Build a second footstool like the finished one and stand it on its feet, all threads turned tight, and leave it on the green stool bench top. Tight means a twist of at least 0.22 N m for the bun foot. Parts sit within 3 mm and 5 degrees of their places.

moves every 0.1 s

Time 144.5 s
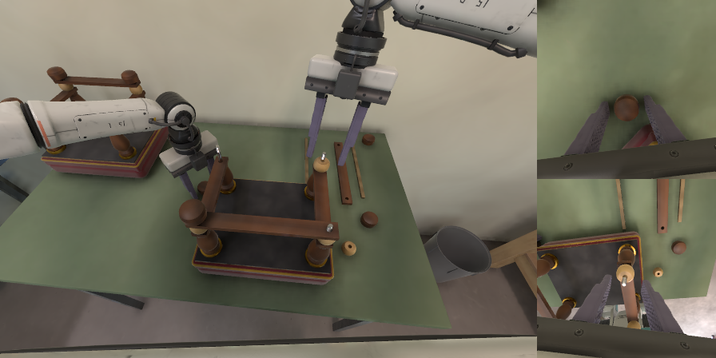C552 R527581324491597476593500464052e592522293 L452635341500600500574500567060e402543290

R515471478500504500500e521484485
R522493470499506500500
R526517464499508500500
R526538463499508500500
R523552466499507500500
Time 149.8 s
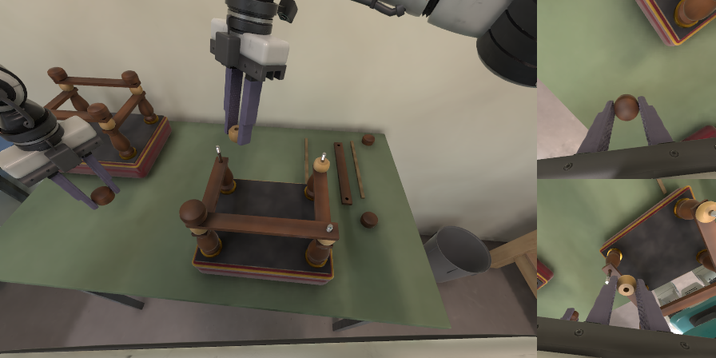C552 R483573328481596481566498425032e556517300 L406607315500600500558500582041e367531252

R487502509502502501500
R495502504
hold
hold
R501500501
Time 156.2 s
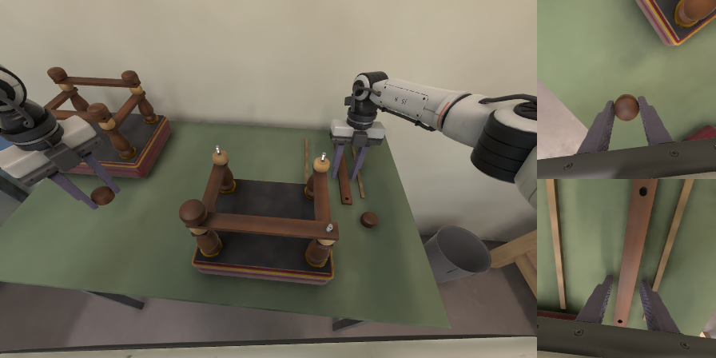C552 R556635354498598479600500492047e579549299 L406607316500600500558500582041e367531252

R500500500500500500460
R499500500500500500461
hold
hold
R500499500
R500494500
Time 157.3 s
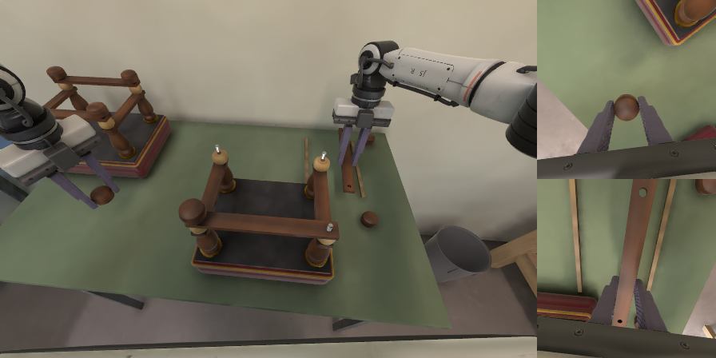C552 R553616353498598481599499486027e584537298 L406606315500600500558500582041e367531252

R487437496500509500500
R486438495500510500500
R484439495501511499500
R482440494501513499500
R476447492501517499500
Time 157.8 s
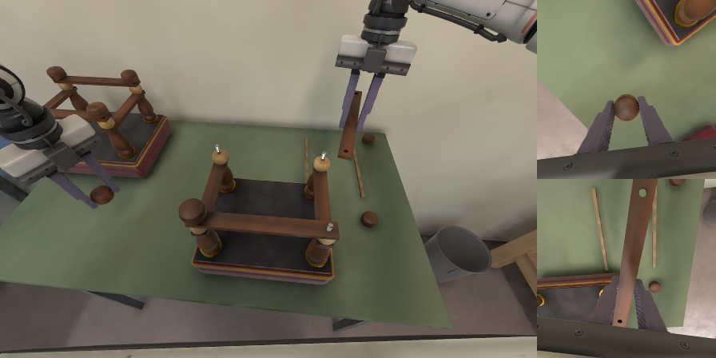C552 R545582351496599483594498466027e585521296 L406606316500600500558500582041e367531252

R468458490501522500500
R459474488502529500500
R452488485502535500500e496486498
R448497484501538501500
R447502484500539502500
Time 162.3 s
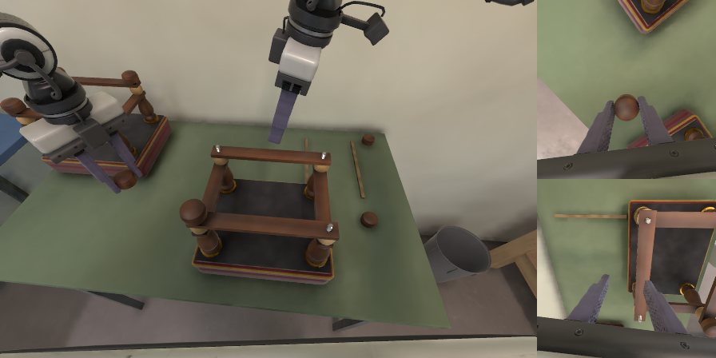C552 R503574336480598508477503403060e582509294 L422597320500600500558500582041e373526263

R552508537503521501500e529503490 L554470515
R552518538504521502500e529509491 L554470515
R552527537504520502500 L554470515
R551529536505520502500 L552471514
R550530536505520502500 L548474513
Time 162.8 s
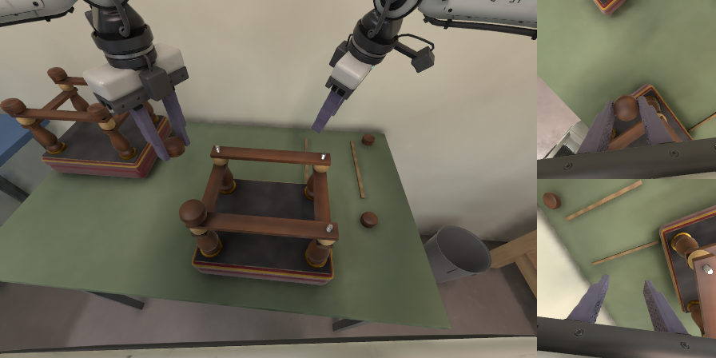C552 R534586358483596523439508421060e596514289 L453580328499600500558501582041e392517281

R550530536505520503500 L541479511
R550530535505520504500 L529487508
R550530535505520504500 L518492505
R549529535505519505500e508517498 L508496502
R549529536505519505500 L502499501
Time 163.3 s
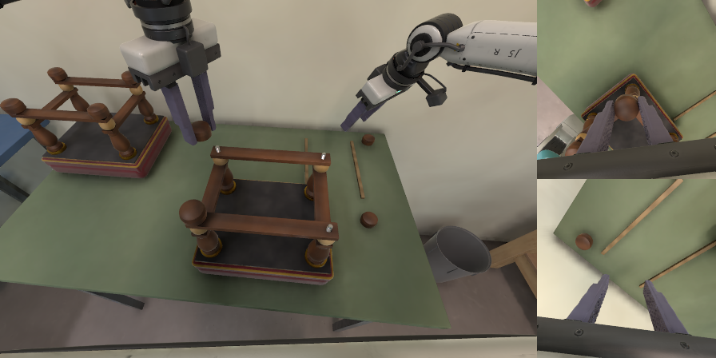C552 R562603378486592537414507450060e604525287 L465574331500600500558500582041e404513288

R550530536506519506500
R548532534506518506500
R541532529505515506500
R531531523504512505500
R519525516503508503500
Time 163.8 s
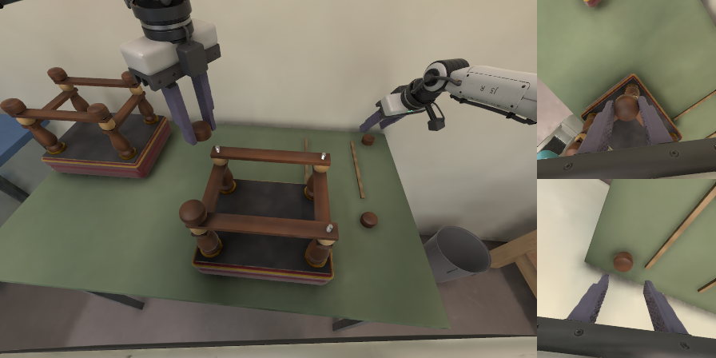C552 R584620393489587547403500477060e602539289 L465574331500600500558500582041e404513288

R509517509502504501500
R503508504
hold
hold
R499504500 L503502500
R499510500 L506504499
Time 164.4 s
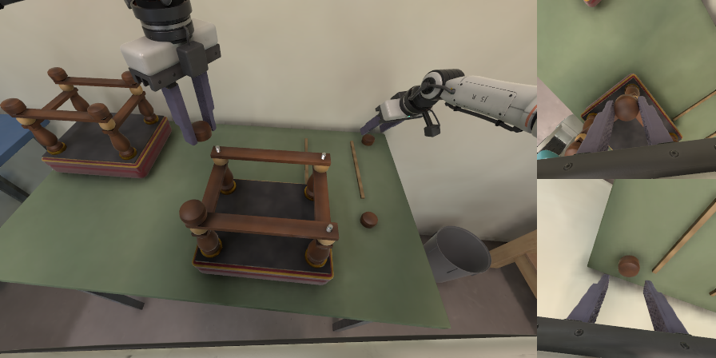C552 R586624394490587549402500479060e600543290 L465575332500600500558500582041e405514288

R499518500 L511506499501500501500
R499522500 L514508499501500502500
R499519500 L512507499
R500513501 L508505500501500501500e507497502
R500506500 L503505500
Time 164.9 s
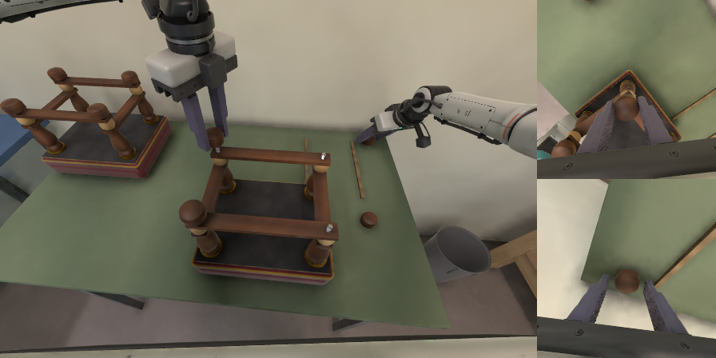C552 R585633394489587548402500479060e596549291 L471578331498600501557501582041e409514290

L501505500
R500500500 L500507500
L500508500
L500507500
L500506500
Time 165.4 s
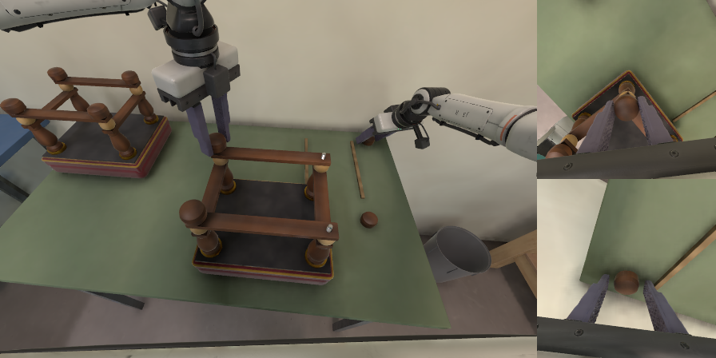C552 R585634394489587549402500479060e596549291 L471582331497600502558500582041e409515290

hold
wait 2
R500500500500500500460
R500500500500500500460
R500500500500500500460
hold
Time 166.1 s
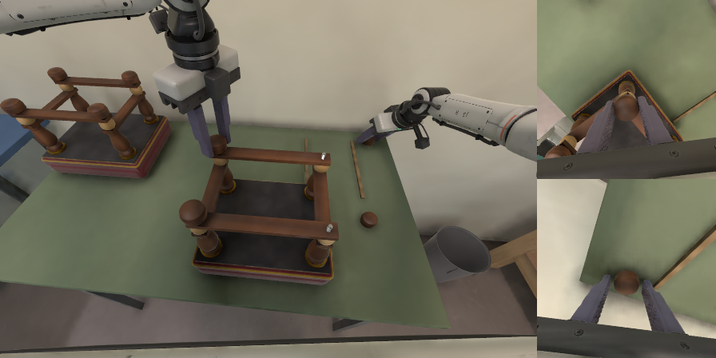C552 R585634394489587549402500479055e596549291 L471583331497600501558500582041e409515291

R500500500500500500460
R500500500500500500490
R499497499500500500490
R498491496500500500490
R494480491
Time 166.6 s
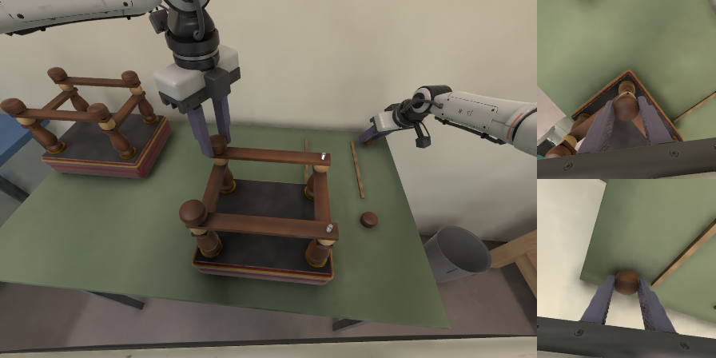C552 R585632394490587549402500479040e598548291 L471583331497600501558500582041e409515291

R489469484
R482463474
R475463464500501500500e526462480
R471464457e523465479
R469465455e519471479
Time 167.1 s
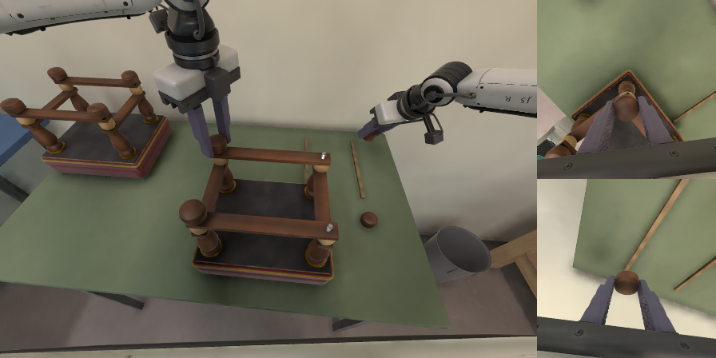C552 R572612376491586550402501480040e611529281 L471582331497600501558500582041e409515291

R469466455498500501500e515477481
R469466455498501501500e512479482
R469466456
R469466456
R469466456499501500500
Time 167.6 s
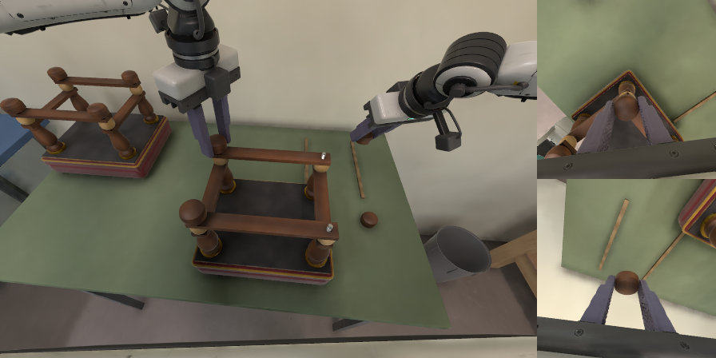C552 R555593351490586549402500481040e618519272 L471582331497600501558500582041e409515291

R469466456
R468466455e495479496
R468467455e492476498
R469472456499501500500e489477501
R471479460e487479503
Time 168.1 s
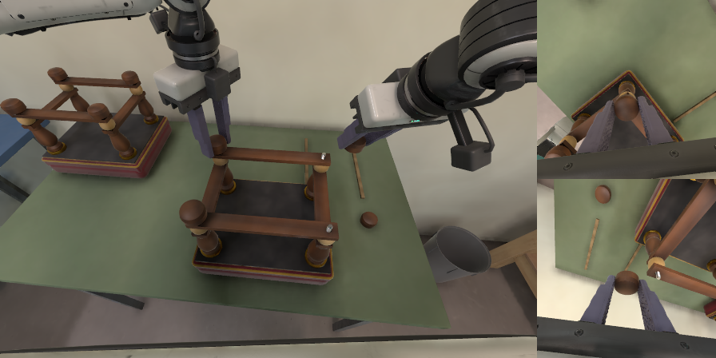C552 R539576327491586550401500483040e616508269 L471582331497600501558500582041e409515291

R477486468
R485491479
R491496488
R496499495500500500500
hold
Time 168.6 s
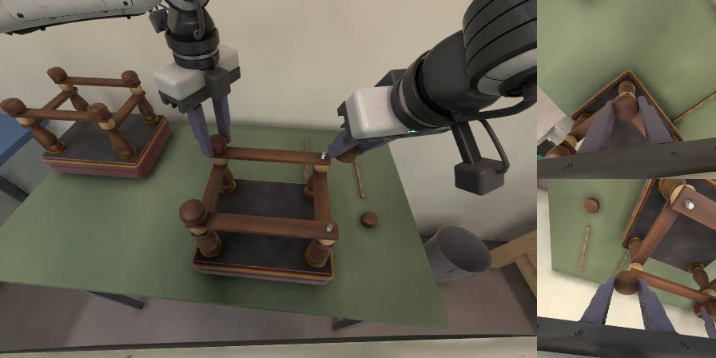C552 R533573319491587549401500483040e611502271 L471582331497600501558500582041e409515291

hold
R497501504
R493503508
R488506514
R486508517
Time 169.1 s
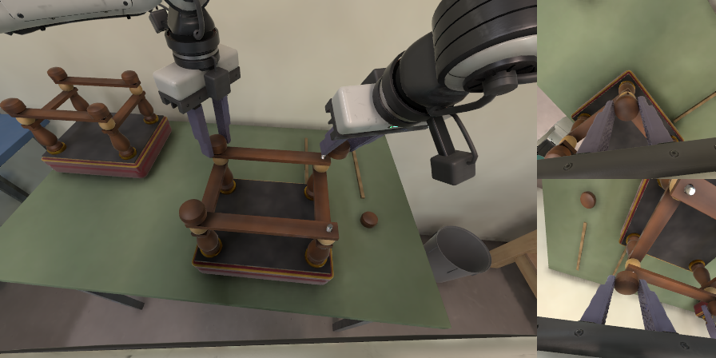C552 R529574323492587549401500483040e608502274 L471582331497600501558501582041e409515291

R488507515500500500500
R491505510
R496504505
R499505501
R500507500
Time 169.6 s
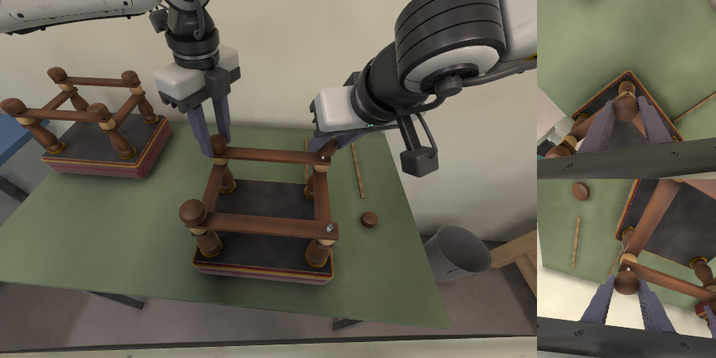C552 R526578327492587549401500483040e604503279 L471582331497600501558500582041e409515291

R500508500
R500507500
R500506500
R500504499
hold
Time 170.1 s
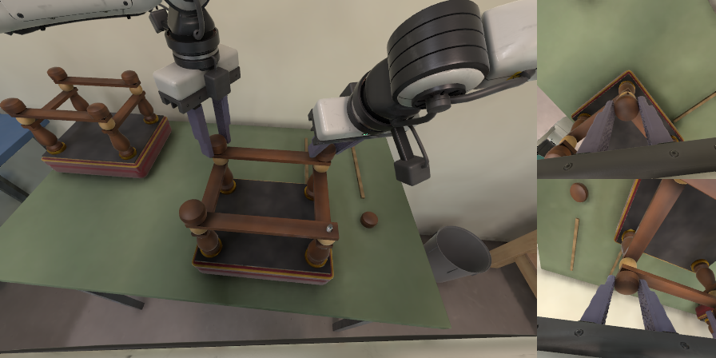C552 R526581327491587549401500483040e603505280 L471582331497600501558501582041e409515291

hold
R500500500500500500520
hold
hold
hold
R500496500
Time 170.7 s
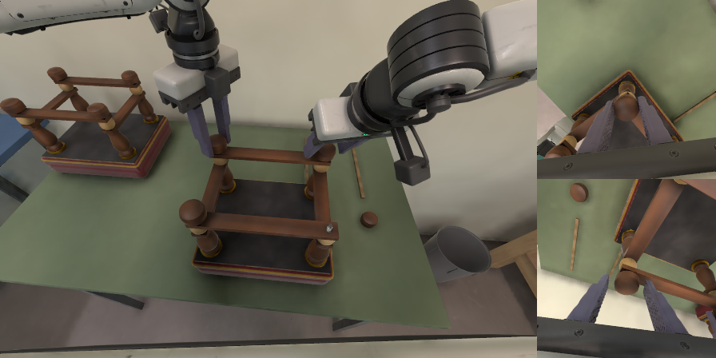C552 R526581327492587549401500483060e603505280 L471582331497600501558500582041e409515291

R501490500e500492495
R504480499499501500500
R508469497498502500500
R517468495496503500500
R527477492494504500500
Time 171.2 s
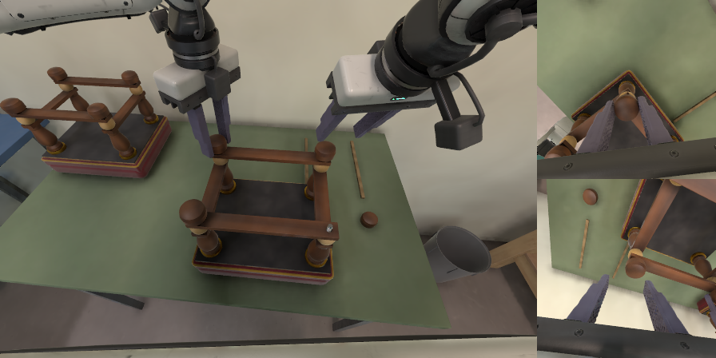C552 R532568326493589546401499487060e607500274 L471582331497600501558501582041e409515291

R535495490493505500500
R539514490493506499500
R538533490493506499500e521519486
R532547491493505499500e518522490
R528555492494505499500e514525495
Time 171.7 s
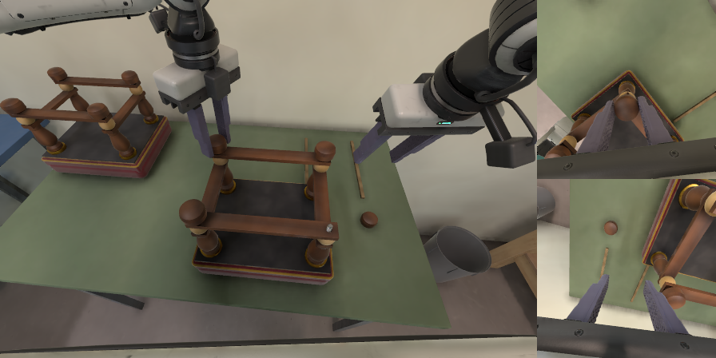C552 R551582320498594534400499497060e619509265 L471582331497600501558500582041e409515291

R525558492495505499500e512526497
R523558493496504499500e509524498
R522559493496503499500
R519555494497503500500e506529499
R513549496498503500500e505526501
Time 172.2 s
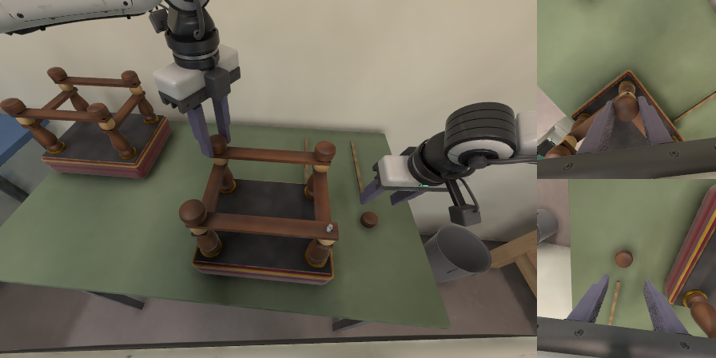C552 R563614317501596527400500504060e624524264 L471582331497600501558500582041e409515291

R508539498
R504526499
R502513499500500500500
R501504500
R500501500
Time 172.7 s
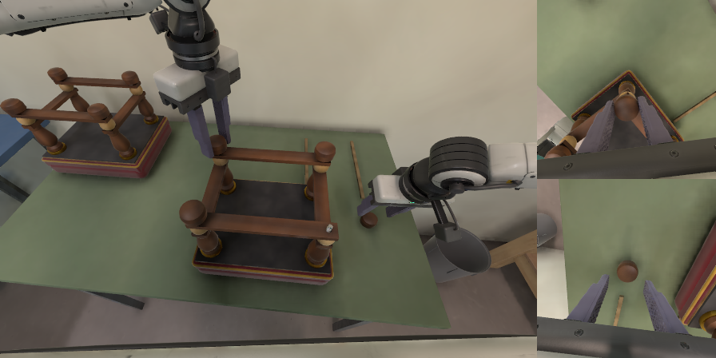C552 R565624316501596526400500505060e625530265 L471583331497600501558500582041e409515291

hold
hold
R500504500
R500509500
R500517499499500499500
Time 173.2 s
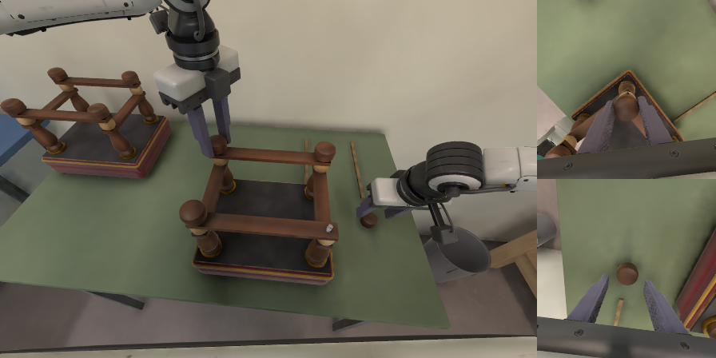C552 R565626316501597526400500505060e624531266 L471583331497600501558501582041e409515291

R499522500
R500520500500500500500
R500513499e501512500
R500506500
hold
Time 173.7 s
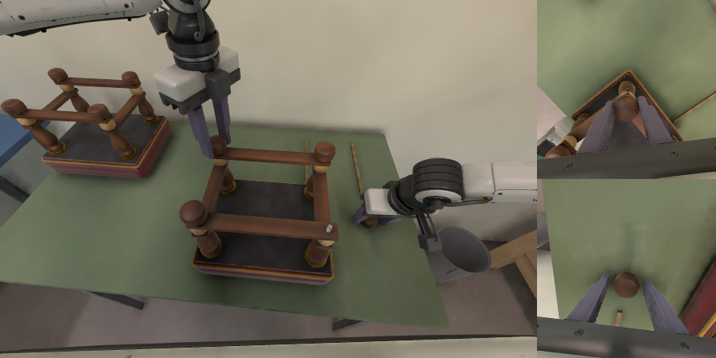C552 R564635316502597526400500505060e623536268 L471583331497600501558500582041e409515291

hold
hold
R500500500500500500460
R500500500500500500460
R500500500500500500460
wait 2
R500500499500500500460
hold
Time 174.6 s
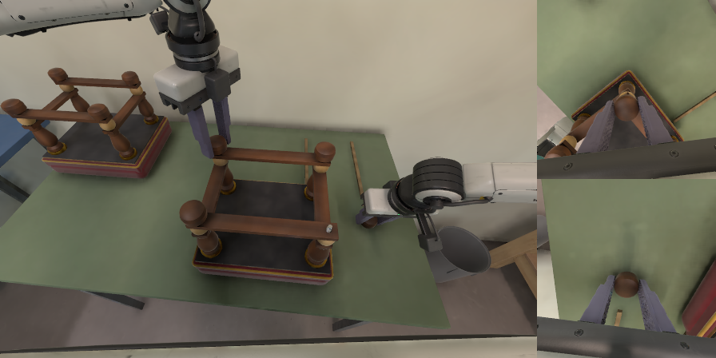C552 R564635316501597526400500505041e623536268 L471583331497600501558500582041e409515291

R500500500
R499496500500499500500
R498490499499497500500
R494480496498491499500
R490469492497484498500
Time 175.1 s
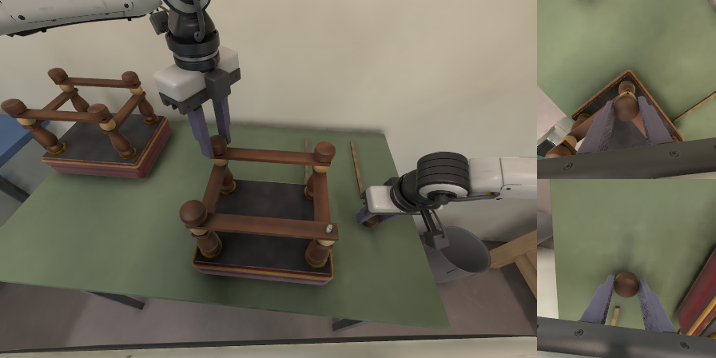C552 R563630315500597524400501498041e624534267 L471583331497600501558501582041e409515291

R484461488496476497500
R479458485495468497500e499479499
R477459482494462497500e497478501
R476460481495460498500e496481501
R475461481496460500500e494483502
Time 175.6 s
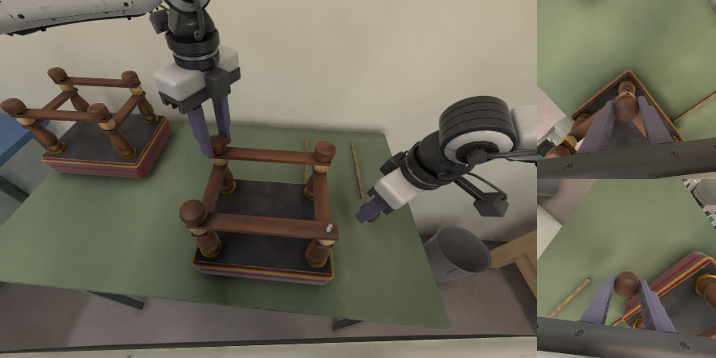C552 R552608307493599514419503441041e623523266 L471582331497600501558500582041e409515291

R475462482496460501500
R475462482497459502500
R475462481498459502500
R475463481498460503500
R475465482499460505500
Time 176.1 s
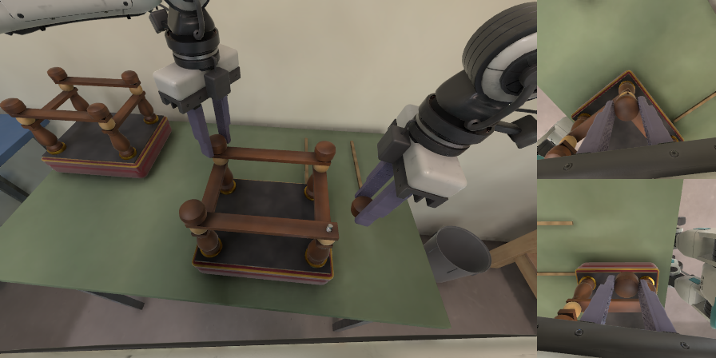C552 R539587296484599501483498401041e619516269 L471582331497600501558500582041e409515291

R476469483500462506500e492490506
R479474484500466506500e491491507
R483480487500473505500e493495507
R489488491500482504500e495498505
R494494496500490503500
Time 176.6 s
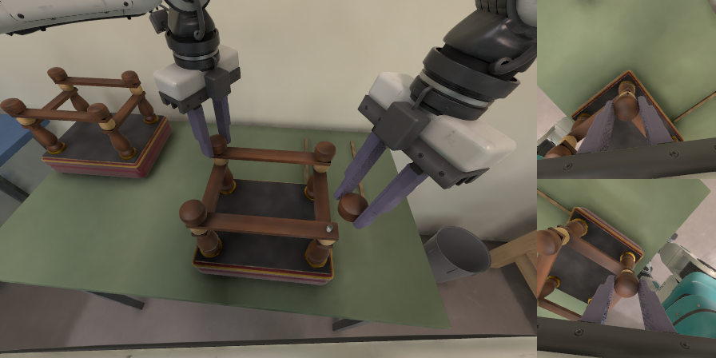C552 R529574289478597491536500407041e615512272 L471583331497600501558500582041e409515291

hold
R500499500
R500500500
hold
R497502498
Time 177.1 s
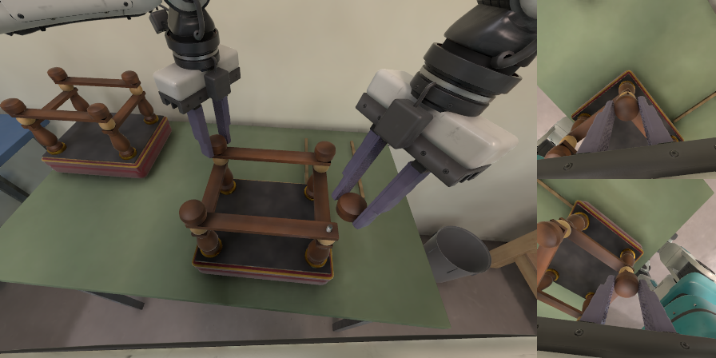C552 R528573288476597489542500409041e615512272 L471583331497600501558501582041e409515291

R491506496
R487508494
R487509494
R490508495501500500500
R495507497
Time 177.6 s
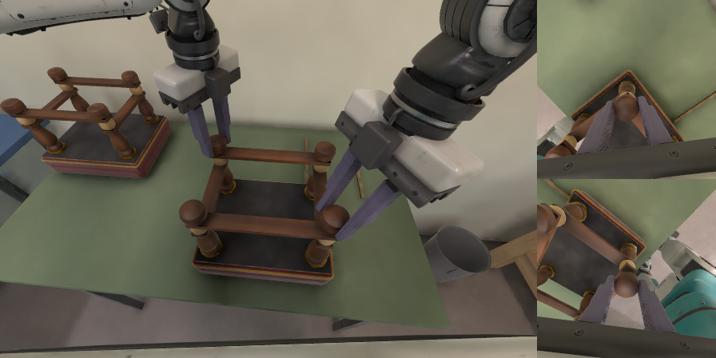C552 R522578285477597490542501409041e611512276 L471583331497600501558500582041e409515291

R499506499
R501507500
R500508500
R500507500
R500505500
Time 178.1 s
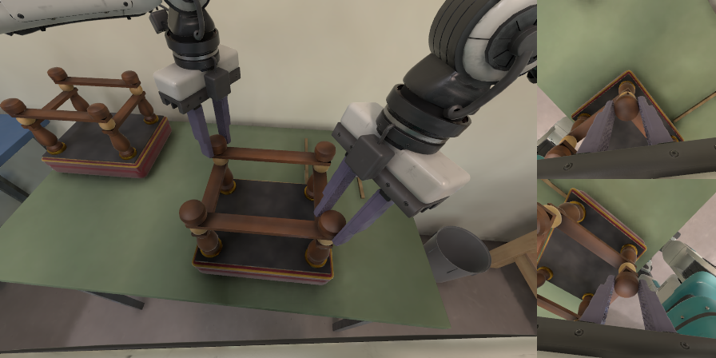C552 R522581285477597490542501409041e611513277 L471583331497600501558500582041e409515291

hold
hold
R500500499500500500517 L500500500500500500517
hold
hold
hold
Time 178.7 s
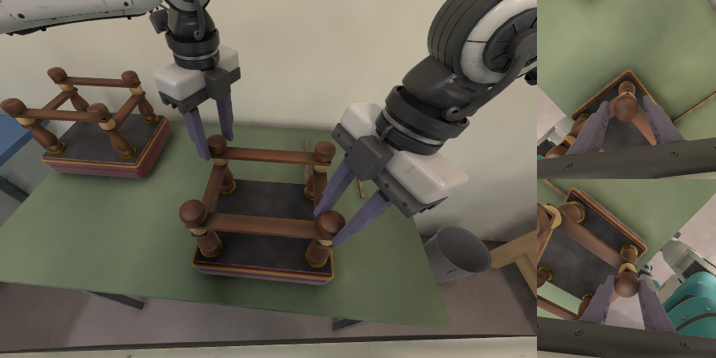C552 R522582286476597490541501409041e611514277 L471583331497600501558501582058e409515291

hold
hold
R500500501500499500500
R500496501501496500500 L500495500500496500500
R500490500502491500500 L500488500500490500500
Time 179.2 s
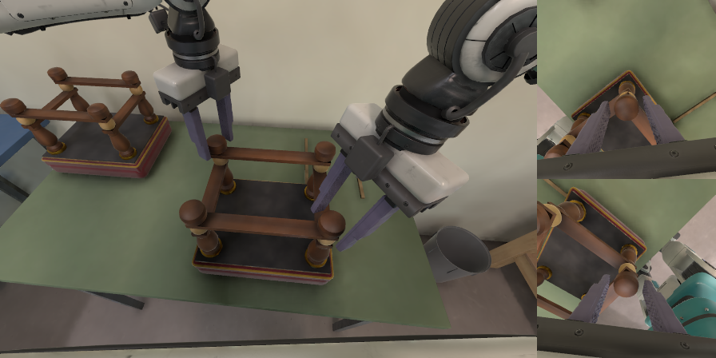C552 R522581286477597490544501410058e611514277 L471582331497600501556501583058e409515290

R500483500505482500500 L500481500501480499500
R500480500507474500500e494490501 L500478500501470499500
R500483500508467499500 L500482500501463499500
R500488500509463499500 L500489500501459499500
R500493500509462499500 L500494500500458499500
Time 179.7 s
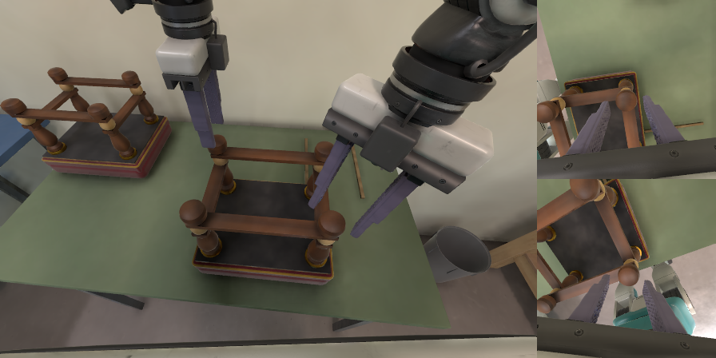C552 R522572286482598492582511444058e608511279 L471573331498600502501498600058e410509289

R500496500508462499500e493500506 L500496500500458499500e503490497
R500498501507461499500e493501506 L500498500501458500500
R501498501507461499500 L500499500501458500500
R500500500506461498500 L500500500501459499500
R500501500506461498500 L500500500501459499500
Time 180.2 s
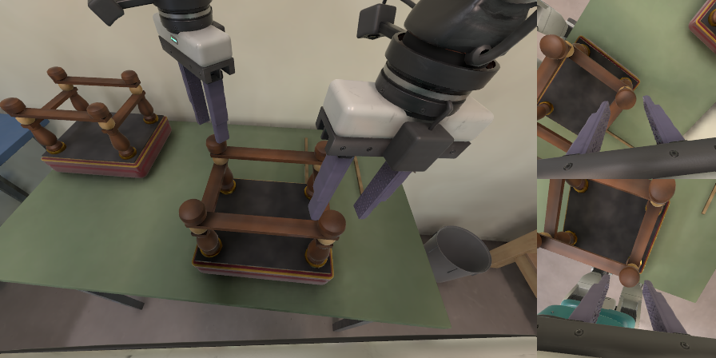C552 R522571286489599495598512516058e604512283 L471571331498600501429498571058e411505287

R500502500505461498500e492502507 L499500500500458499500
R501504500505461497500 L500499500500458499500
R500507500504461497500 L500500500501458500500
R500510500503462497500 L500500500501458500500
R501516500503465497500e493509508 L500500500500458499500e503490496
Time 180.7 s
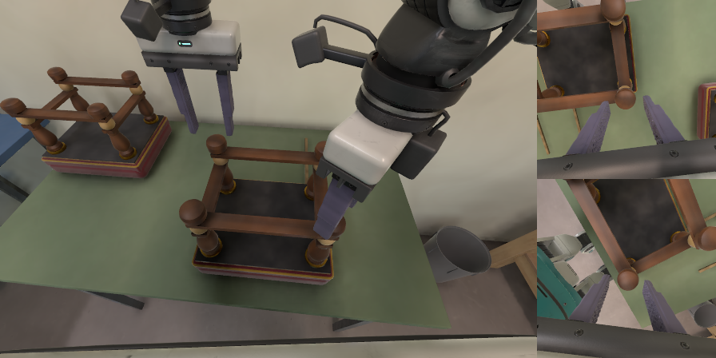C552 R522574286496600498562504579058e599515287 L471571331498600501400498499058e412502286

R501521500502469498500e495510506 L500500500500458499500
R500519500501478498500 L500500499500458500500
R500513500501488499500 L501501499500459500500
R500507500501495500500 L500502500500459500500
L500503500500458500500
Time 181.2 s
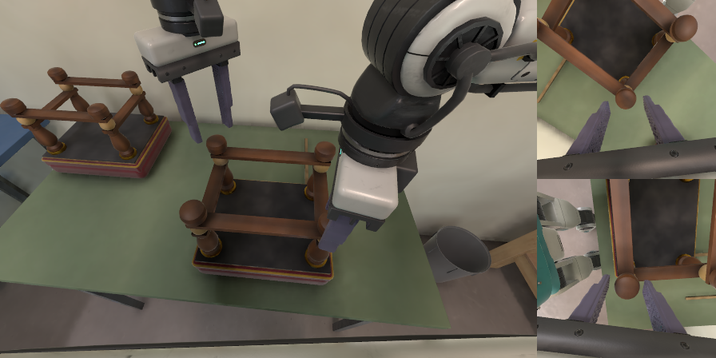C552 R522582286500600500530500595058e598520290 L471572331499600500431499428058e413497284

R500500500500500500500 L500506500500458500500
L500510500501459499500
L500516500501461499500
L500520500500465500500
L500518500499475500500e506499501
